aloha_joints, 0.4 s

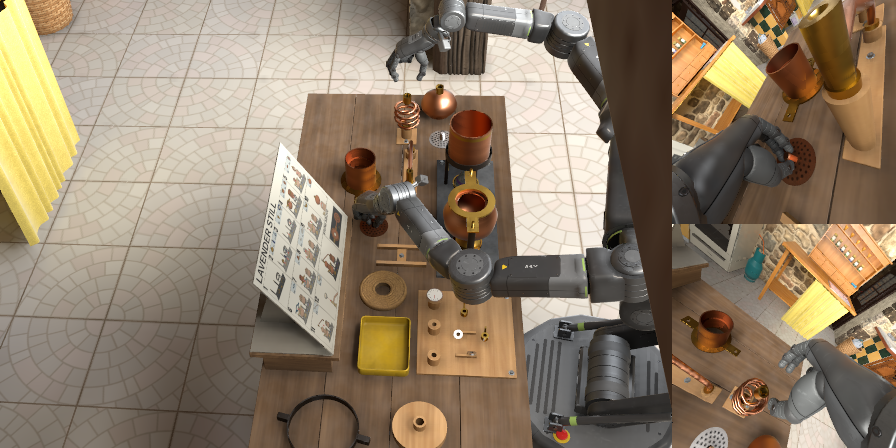R joints 120 54 -101 66 98 -61 2, 657 -401 232, 4 1 -100, 98 18 4, 48, tips 15 15 124, 23 78 125, 6 78 125, -10 40 66, -21 39 59. L joints 88 10 -85 59 67 -49 19, 672 -35 26, 3 -2 -100, -82 57 -4, 5, tips 15 -37 124, 24 -60 125, 6 -54 124, -10 -40 64, -21 -39 57. Torso joints 187. Base. Camera 315 1339 1636, 21 -63 -75, -96 -26 -5
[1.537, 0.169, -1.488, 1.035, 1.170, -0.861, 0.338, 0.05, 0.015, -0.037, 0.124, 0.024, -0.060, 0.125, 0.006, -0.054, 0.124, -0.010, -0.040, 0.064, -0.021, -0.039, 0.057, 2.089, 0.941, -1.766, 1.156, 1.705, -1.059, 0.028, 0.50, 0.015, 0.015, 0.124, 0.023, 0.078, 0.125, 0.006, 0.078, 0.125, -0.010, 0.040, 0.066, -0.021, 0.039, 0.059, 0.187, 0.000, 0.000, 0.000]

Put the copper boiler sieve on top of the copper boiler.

[1.567, 0.175, -1.507, 1.049, 1.195, -0.867, 0.348, 0.00, 0.017, -0.047, 0.120, 0.023, -0.052, 0.123, 0.006, -0.051, 0.123, -0.010, -0.040, 0.059, -0.021, -0.040, 0.054, 2.091, 0.942, -1.766, 1.157, 1.704, -1.060, 0.028, 0.50, 0.015, 0.016, 0.124, 0.023, 0.078, 0.125, 0.006, 0.078, 0.125, -0.010, 0.040, 0.066, -0.020, 0.039, 0.059, 0.187, 0.000, 0.000, 0.000]
